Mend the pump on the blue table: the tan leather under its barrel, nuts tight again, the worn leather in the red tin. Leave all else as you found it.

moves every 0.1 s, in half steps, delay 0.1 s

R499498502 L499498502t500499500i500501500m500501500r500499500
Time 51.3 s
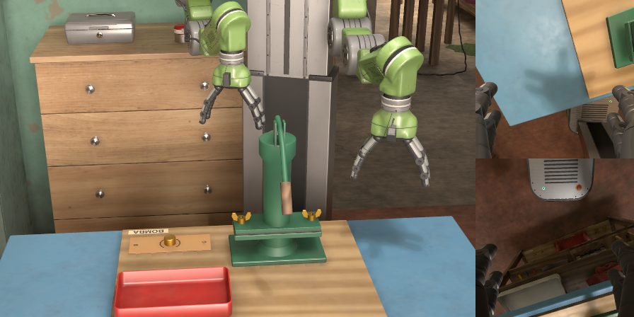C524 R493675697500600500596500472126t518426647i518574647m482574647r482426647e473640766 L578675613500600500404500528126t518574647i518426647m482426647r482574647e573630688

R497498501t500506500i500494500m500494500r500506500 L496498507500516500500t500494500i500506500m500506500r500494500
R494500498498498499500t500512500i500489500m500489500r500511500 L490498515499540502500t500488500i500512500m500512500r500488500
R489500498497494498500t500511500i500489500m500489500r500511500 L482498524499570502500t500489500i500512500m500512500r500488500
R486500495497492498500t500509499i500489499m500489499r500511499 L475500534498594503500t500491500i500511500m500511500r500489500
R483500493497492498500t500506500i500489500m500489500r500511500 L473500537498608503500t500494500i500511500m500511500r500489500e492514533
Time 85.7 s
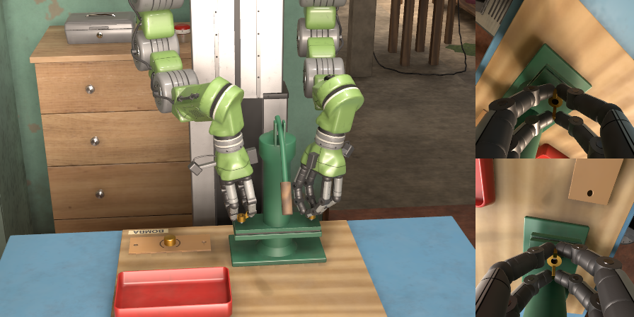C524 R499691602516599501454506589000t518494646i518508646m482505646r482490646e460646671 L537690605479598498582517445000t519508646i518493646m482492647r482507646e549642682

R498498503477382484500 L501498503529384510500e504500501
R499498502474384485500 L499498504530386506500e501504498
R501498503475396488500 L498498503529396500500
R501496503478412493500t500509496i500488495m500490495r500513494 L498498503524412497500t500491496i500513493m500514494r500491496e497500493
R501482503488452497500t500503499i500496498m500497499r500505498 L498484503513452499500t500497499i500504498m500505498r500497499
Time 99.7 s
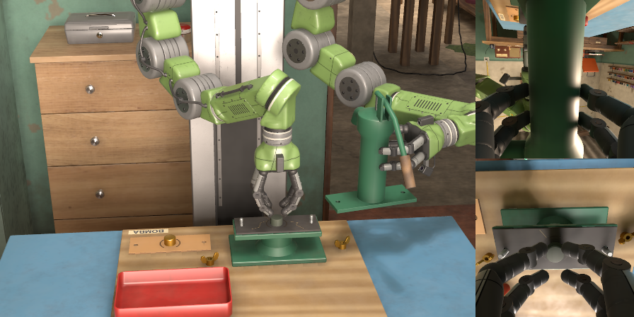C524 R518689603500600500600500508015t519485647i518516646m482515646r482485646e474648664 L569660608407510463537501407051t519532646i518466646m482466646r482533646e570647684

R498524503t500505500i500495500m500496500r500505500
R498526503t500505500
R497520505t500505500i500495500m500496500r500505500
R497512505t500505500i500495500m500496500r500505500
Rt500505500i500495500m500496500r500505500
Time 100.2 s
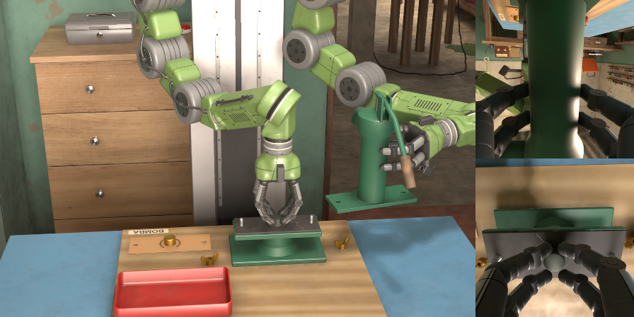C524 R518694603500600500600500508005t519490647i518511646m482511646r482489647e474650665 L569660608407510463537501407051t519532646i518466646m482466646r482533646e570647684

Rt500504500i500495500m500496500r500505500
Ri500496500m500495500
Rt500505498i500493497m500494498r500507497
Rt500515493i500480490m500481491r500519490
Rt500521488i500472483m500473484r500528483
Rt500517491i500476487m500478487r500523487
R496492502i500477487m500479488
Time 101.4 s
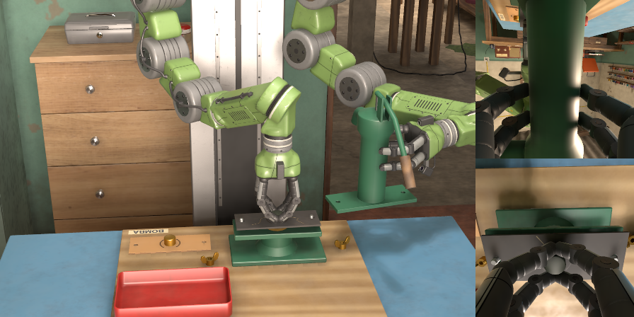C524 R518692603500600500600500508000t519496646i518507647m482506646r482495646e474649665 L569660607407510463537501407051t519532646i518466646m482466646r482533646e570647684

R475464483t500521487i500468480m500471481r500530480
R452480463r500531480
R429500445
R415516433
R408524429r500530480
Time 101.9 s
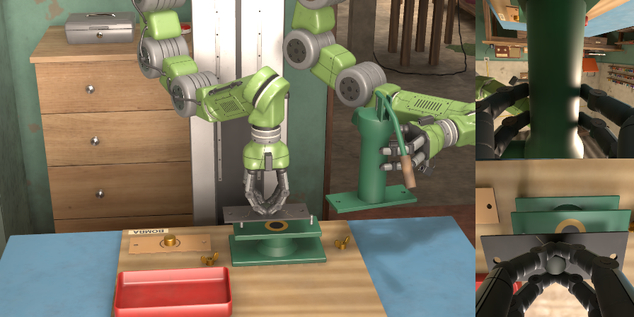C524 R509686596500600500600500508000t519497646i518506647m482505646r482496646e472645660 L569660608407510463537501407051t519532646i518466646m482466646r482533646e570647684

R408524429
R410522430
R409522431
R408522429t500521487
R410522430e469478445
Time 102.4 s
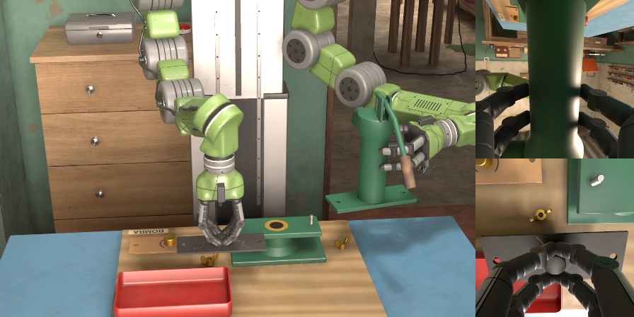C524 R486693576500600501600500508000t519497646i518506647m482505646r482496646e464645649 L569660607408510463537501407051t519532646i518466646m482466646r482533646e570647684

R417520437e473472448
R429516448
R450510464
R468504476
R482502490
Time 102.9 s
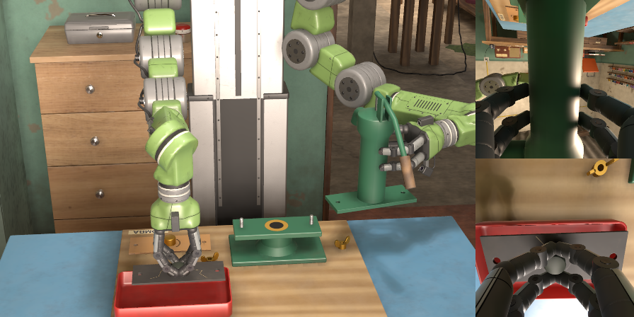C524 R467698560500600501600500508000t519497646i518506647m482505646r482496646e457639637 L569660607408510463537501407051t519532646i518466646m482466646r482533646e570647684

hold
hold
hold
R498512503
R499528504499500502500
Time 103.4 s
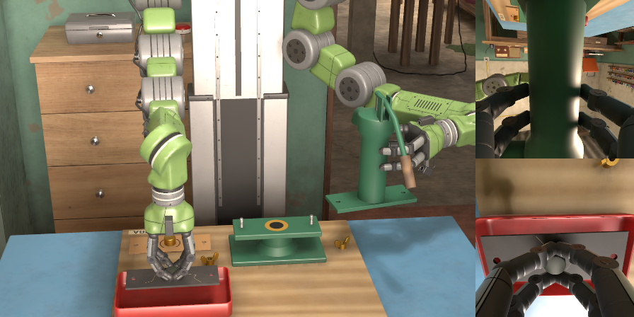C524 R466699558500600500600500508000t519497646i518506647m482505646r482496646e456639636 L569660608407510463537501407051t519532646i518466646m482466646r482533646e570647684

R499540504
R501538503499502502500
R499530504
R499518504i500469480r500530481
R497508505t499514491i500477486m500479487r500521487
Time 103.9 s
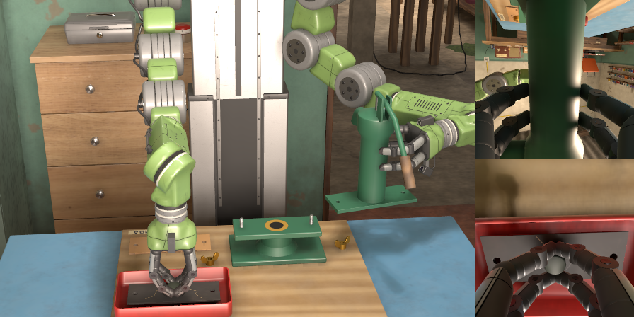C524 R466709558498600500600502507000t519497646i518506647m482505646r482496646e457641636 L569660607407510463537501407051t519532646i518466646m482466646r482533646e570647684

R497502505t499499497i500494495m500496496r500504496
R497498505500500500500t500489500i500507499m500508500r500491500
Rt500489501i500509501m500509501r500490501
Rm500508502
Rr500494501
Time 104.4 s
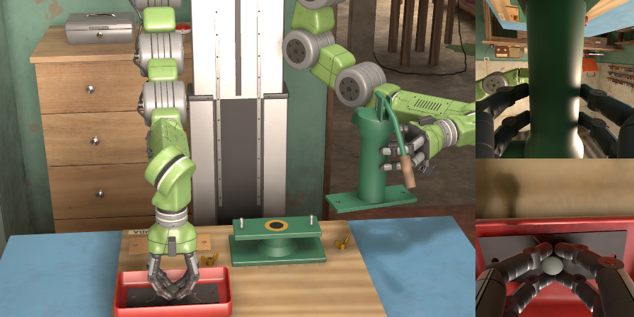C524 R466710558498600500600502507006t519488646i518510645m482510645r482490646e457641636 L569660608407510463537501407051t519532646i518466646m482466646r482533646e570647684

R498496503
R498484503r500499500
R497468508
R494446523
R493436543
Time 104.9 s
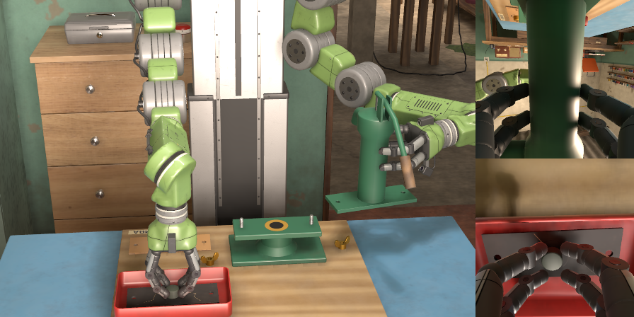C524 R466707558498600500600502507014t519484647i518515647m482515647r482484647e457641636 L569660607407510463537501407051t519532646i518466646m482466646r482533646e570647684

R487450576
R485474605
R482492620
R482498623
R481500622504500498500
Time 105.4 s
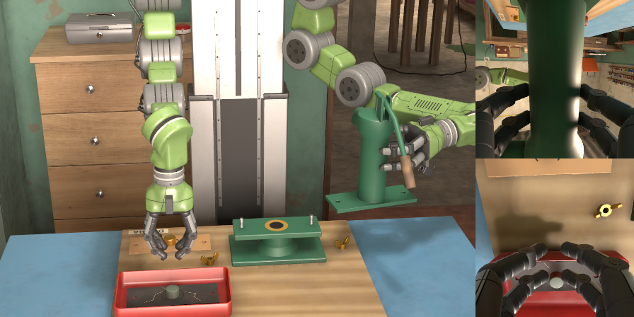C524 R463697578498600498600502507014t519484647i518515647m482515647r482484647e455649655 L569660608407510464537501407051t519532646i518466646m482466646r482533646e570647684

R481504618
R484516603
R488530586503500499500
R491532559
R493526536
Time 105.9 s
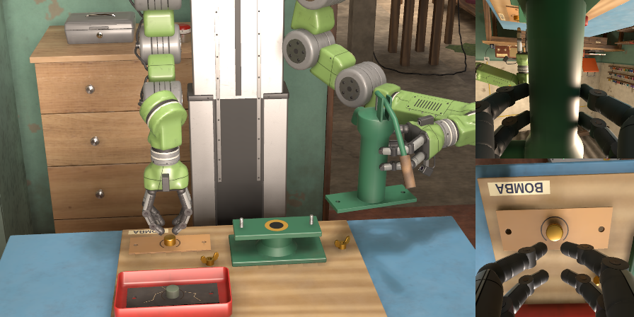C524 R460701607500600499600500507014t519484647i518515647m482515647r482484647e451657683 L569660608407510464537501407051t519532646i518466646m482466646r482533646e570647683

R493514517
hold
R498500503
hold
hold
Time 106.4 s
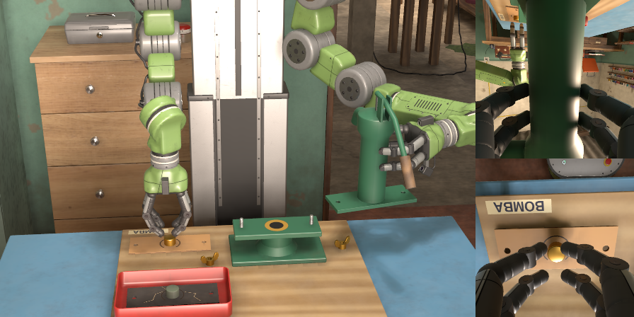C524 R459704610499600500600501507014t519484647i518515647m482515647r482484647e451658685 L569660608407510463537501407051t519532646i518466646m482466646r482533646e570647683

hold
R498508503
R499518504498498499500t500503500i500497500m500497500r500503500
R501524503t500505500i500495500m500495500r500505500
R501526503t500505500i500495500m500495500r500505500
R498520503t500505500i500494500m500494500r500505500
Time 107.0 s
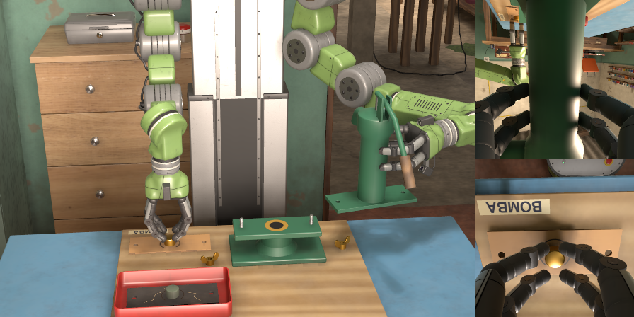C524 R459708610500600500600500508008t519488647i518512647m482512647r482487647e451660686 L569660608407510463537501407051t519532646i518466646m482466646r482533646e570647683

R499514504t500505500i500494500m500494500r500505500
Rt500505500i500494500m500494500r500505500
Rt500505500r500505500
Rt500509496i500487494m500487494r500513494
Rt500517491i500475486m500475486r500524487
Rt500516492i500477488m500478488r500522488
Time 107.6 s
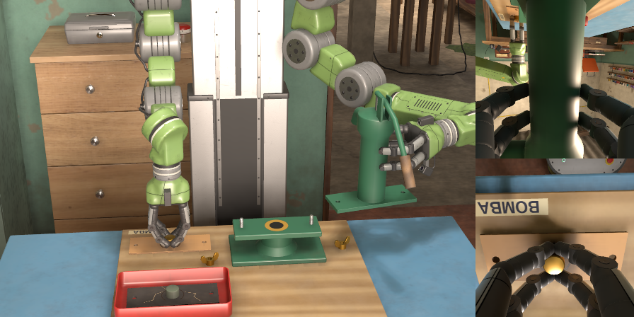C524 R460711610500600500600500508000t519495646i518505647m482504647r482494646e451661686 L569660608407510463537501407051t519532646i518466646m482466646r482533646e570647683

Rt500516491i500475486m500476486r500524487
hold
R496492502
R498482503
R503464502
R511444502501500498500
R516418501t499517491i500474485m500475485r500525486
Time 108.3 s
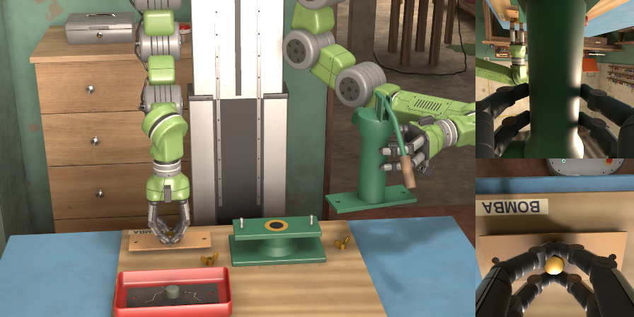C524 R460707610500600500600500508000t519495646i518505647m482504647r482494646e451660686 L569660608407510463537501407051t519532646i518466646m482466646r482533646e570647683

R524402500t499519490i500471483m500472483r500528484
R546408497t499521488i500469480m500470480r500530481
R569428494t500522487i500468479m500468479r500531480
R590460491
R603484490
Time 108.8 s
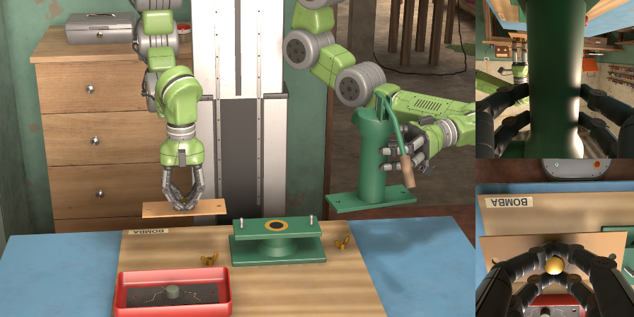C524 R471686609500600500600500508000t519495646i518505647m482504646r482494646e454649680 L569660608407510463537501407051t519532646i518466646m482466646r482533646e570647683

R608498491m500469479
R610500490
R610500490
R608500491
R598502491
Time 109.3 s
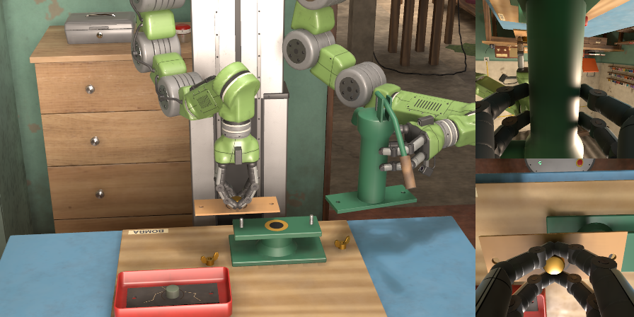C524 R503685605499600501600501508000t519495646i518505647m482504646r482494646e468648667 L569660607408510463537501407051t519532646i518466646m482466646r482533646e570647684

R581506494
R550512497
R519518501
R501512503
hold
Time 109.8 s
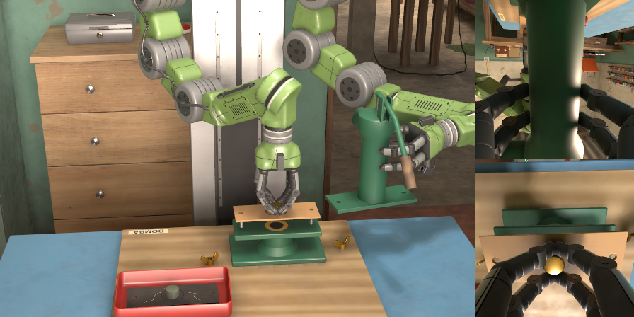C524 R518688603500600500600500508000t519495646i518505647m482504646r482494646e475650663 L569660607407510463537501407051t519532646i518466646m482466646r482533646e570647684

R496498502
hold
hold
R499498502500502500500
R499500502502504501500
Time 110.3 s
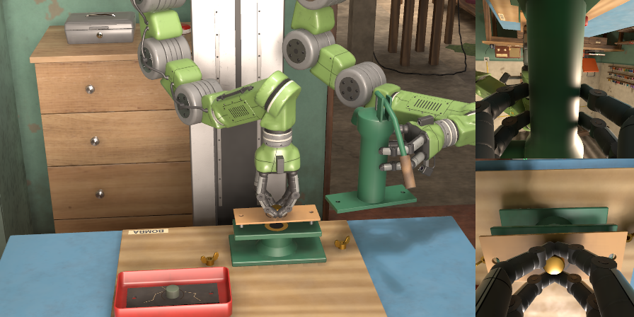C524 R518689603500600500600500508000t519495646i518505647m482504646r482494646e475650663 L569660608407510463537501407051t519532646i518466646m482466646r482533646e570647684

R498502503
R498504503e501492498 Le502500497
R497506505
R497506505
R498504503
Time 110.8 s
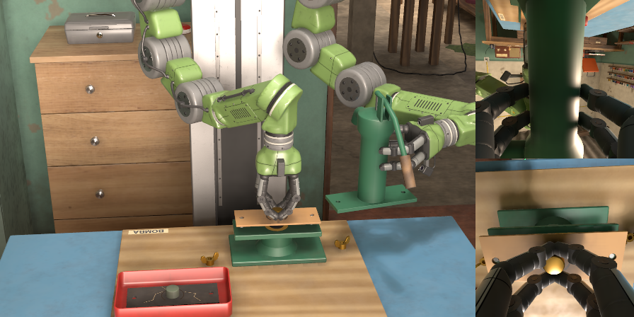C524 R518691603500600501600500506000t519495646i518505647m482504646r482494646e475650663 L569660607407510463537500407051t519532646i518466646m482466646r482533646e570648684

hold
hold
hold
R495506504
R495514504
R497516505
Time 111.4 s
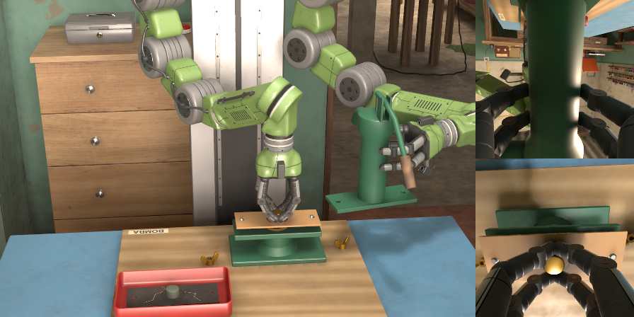C524 R518692603500600501600500506000t519495646i518505647m482504646r482494646e475650663 L569660608407510463537501407051t519532646i518466646m482466646r482533646e570648684

R498510503
R498506503t499514492i500477486m500478487r500522487
Rt499500498i500495496m500496496r500505496
Rt500491500i500508499m500509500r500492500
Rt500490500i500510500m500511500r500491500
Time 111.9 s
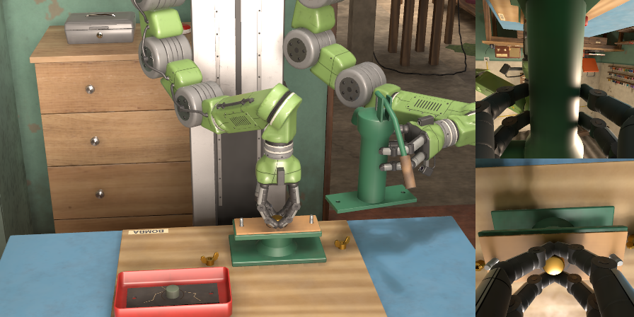C524 R518695603500600501600500506000t519494646i518505646m482505646r482494646e474652664 L569660608407510463537501407051t519532646i518466646m482466646r482533646e570648684

Rt500492501m500509501r500492501
Rr500494501
Rm500503501r500498501
R498494503
R498482503
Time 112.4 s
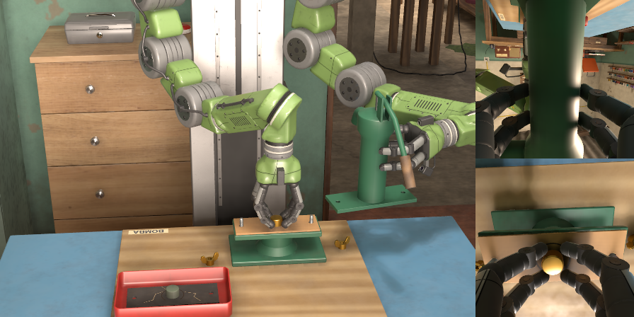C524 R518695603500600501600500506014t519485647i518515646m482514646r482485646e474652664 L569660608407510463537501407051t519532646i518466646m482466646r482533646e570648684

R493466503m500501500 L493490503
R478448500 L477490502497502501500
R457446495 L456492501497504501500
R421466488 L429492498497508501500
R393490483500498500500 L408492496498510499500
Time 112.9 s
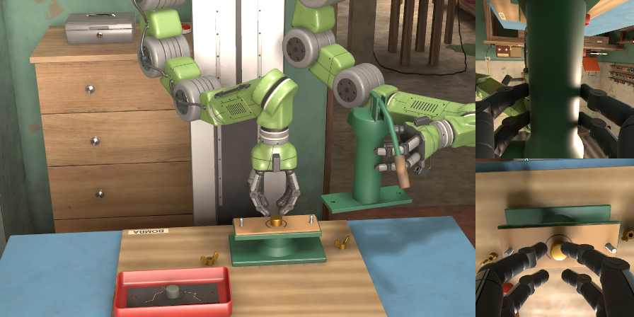C524 R513686602500600501600500506014t519485647i518515647m482516647r482485647e471647663 L563660607407510465535500406051t519532646i518466646m482466646r482533646e566649685

R382500481 L397490496497510501500
R385502481 L394492493497510501500
R400500483497498501500 L395492494499512502500
R418500486 L398492494499512502500
R442500493 L404494496497510501500
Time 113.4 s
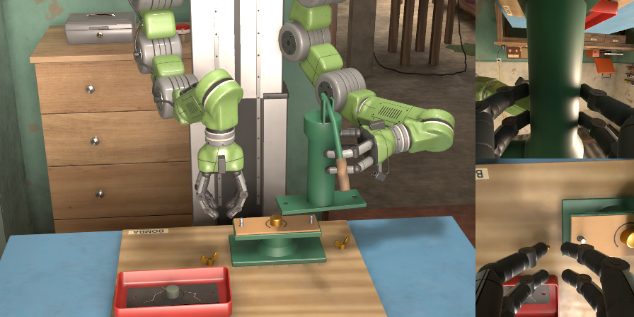C524 R485686596501600500600499508014t519485647i518515647m482516647r482485647e460648666 L536660605404510475525500403051t519532646i518466646m482466646r482533646e557653688

R463500497 L414498495497510501500
R481498499 L432506497497508501500
L455512499
Re501502496 L479518503499502502500e498500496
R501498506 L496514502
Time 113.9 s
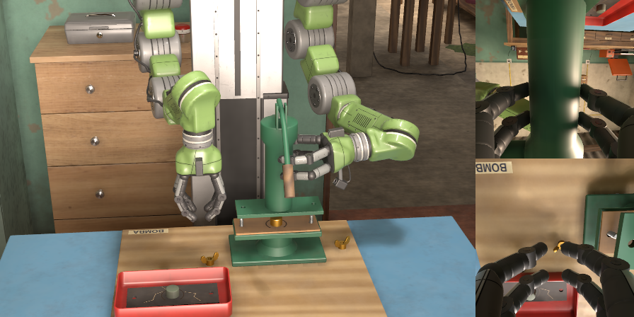C524 R478686594500600500600500508014t519485647i518515647m482516647r482485647e458648665 L519663603402510482518499402051t519532646i518466646m482466646r482533646e554655688

hold
L502494504
hold
hold
L498492503
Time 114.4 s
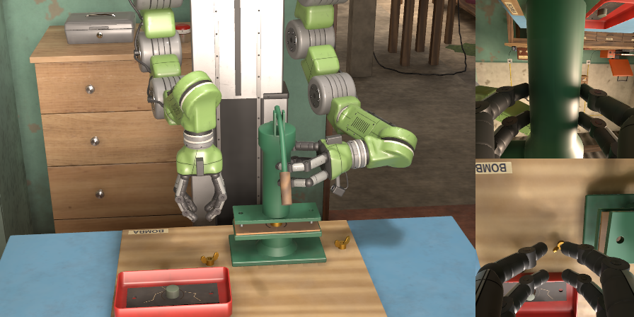C524 R478686595500600500600500508014t519485647i518515647m482516647r482485647e458648666 L519666603402510482518499402051t519532646i518466646m482466646r482533646e554655688

hold
R501498503
hold
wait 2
L499496504
L501502503499498502500
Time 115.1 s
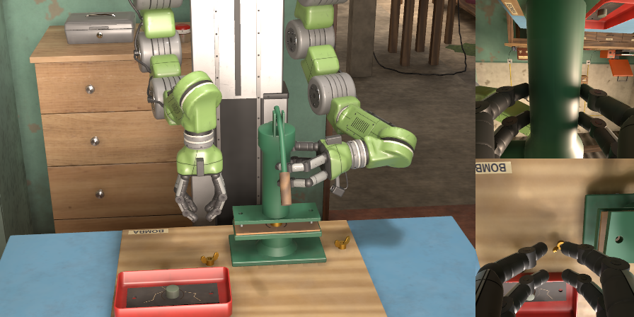C524 R478686595500600500600500508014t519485647i518515647m482516647r482485647e459648665 L518666603402510482518499402051t519532646i518466646m482466646r482533646e554655688

L501504503
L501502503
L499498504497500501500
hold
hold
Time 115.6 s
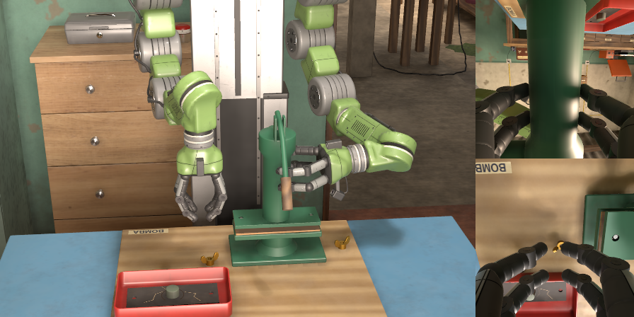C524 R478686595500600500600500508014t519485647i518515647m482516647r482485647e459648665 L519669603402509481519499402051t519532646i518466646m482466646r482533646e554655688

hold
hold
L499490504
hold
L498490503
L498490503
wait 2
L499496504
L499500504
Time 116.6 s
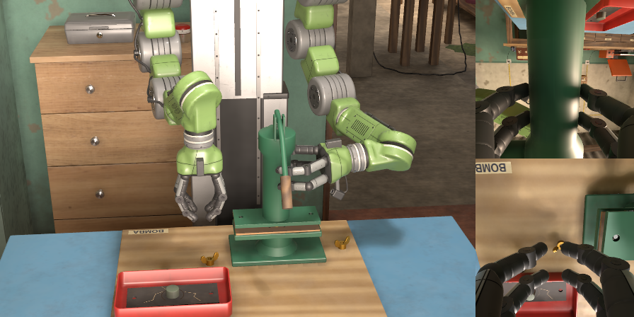C524 R478686595500600500600500508014t519485647i518515647m482516647r482485647e459648665 L519668603402509481519499402051t519532646i518466646m482466646r482533646e554655688

L499502504
L498502503
L498500503
L498504503t499478494i500532490m500532490r500469490
Lt500492498i500511498m500511498r500489498
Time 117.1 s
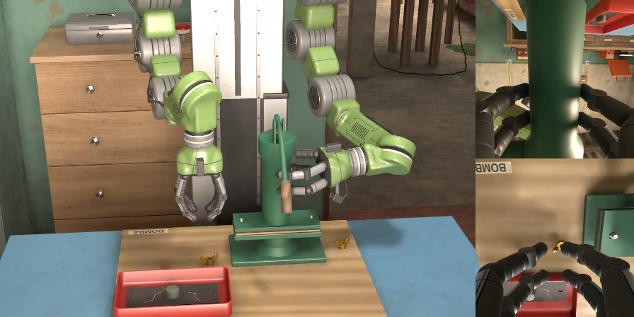C524 R478686595500600500600500508014t519485647i518515647m482516647r482485647e459648665 L519671603402509481519499402051t519532646i518466646m482466646r482533646e554656688

L499498504500500500500t500501500i500500501m500499500r500501500
L498496503t500501500i500499500m500499500r500501500
Lt500502500i500499500m500499500r500501500
Lt500502500i500499500m500499500r500502500
Lt500505500i500495500m500495500r500505500
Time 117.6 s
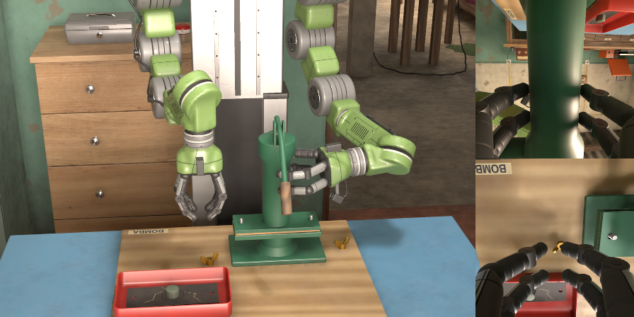C524 R478686595500600500600500508014t519485647i518515647m482516647r482485647e459648665 L519670603402509481519499402056t519535646i518463646m482464646r482536646e554656688

Lt500509500i500491500m500491500r500510500
Li500493500m500492500r500508500
L501502503t499505500m500495500r500505500
L501504503r500501500
hold
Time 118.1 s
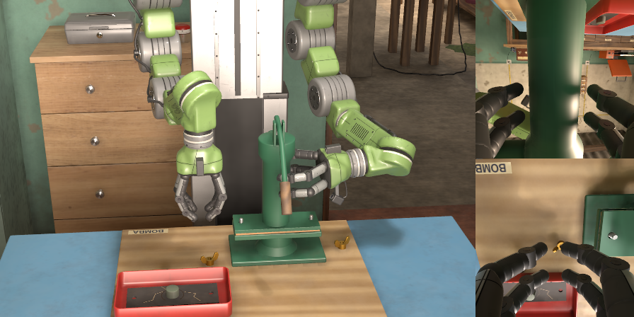C524 R478686595500600500600500508014t519485647i518515647m482516647r482485647e459648665 L519671603402509481519499402073t519544646i518456647m482456647r482544646e554656687

hold
hold
R500500500498488499500 L514498505
R500504500499472497500e499492502 L533496508t500497500i500503500m500503500r500497500e504500498
R501508498498452496500e497494501 L554496512502498494500t500491500i500508500m500508500r500491500e512492496
R504510498498438496500e496494502 L570498514505496486500t500488500i500512500m500512500r500488500e509494497
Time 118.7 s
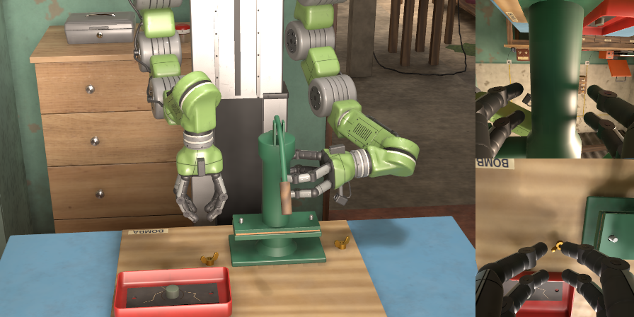C524 R478687594501600500598499522014t519485647i518515647m482516647r482485647e458648666 L523671604402510481519499402070t518543646i518457647m482457647r482543646e556656687

R504512498496428495500 L570508514511490469500t500488500i500512500m500512500r500488500
R503514495497424493500 L563518511516484451500t500488500i500512500m500512500r500488500
R503514495497422493500 L552522509520482441500t500489500i500512500m500512500r500488500
R502514497494422494500 L546524507521482440500t500489500i500512500m500512500r500488500
R502514497494422494500 L543526505521482440500t500489500i500512500m500512500r500488500
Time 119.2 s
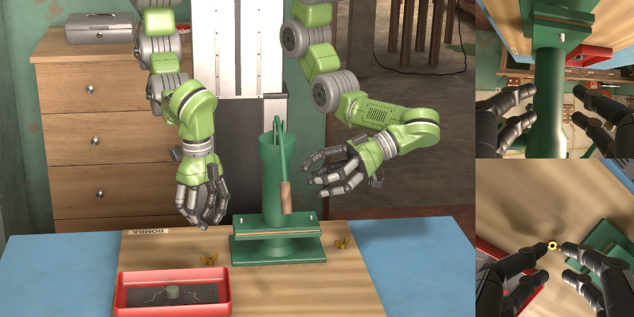C524 R480691593507600500563496578014t519485647i518515647m482516647r482485647e457647666 L540677607416547474531503405034t518524646i518474647m482474647r482525647e555653691

R503514495496422495500 L540530505523482441500t500496499i500506498m500506498r500494498
R504512493497422493500 L535534502524484439500t500488496i500519493m500518493r500482493
R503514495497422493500 L530540498524486439500t500498500i500503500m500503500r500498500
R503514495496422495500 L521548497526486440500t500492498i500511497m500511497r500489497
R503514495494424494500 L512558496527488441500t500504503i500494504m500494504r500506504
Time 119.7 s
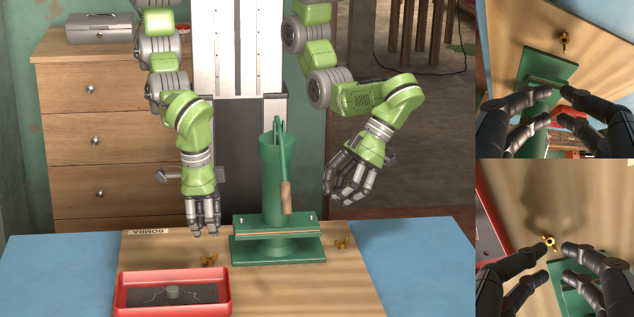C524 R481695591511599504496496600014t519485647i518515647m482516647r482485647e457645663 L551687607456587479546501411007t518513645i518490644m482489644r482511644e553653690

R502522497496432495500 L505564496525492452500i500495502m500496502
R502528497498442496500 L502562497519494465500t500504502
R501530498498466496500 L501548498509496480500
R502528501498488499500 L502532501r500501500
R499516504 L501514503501500498500
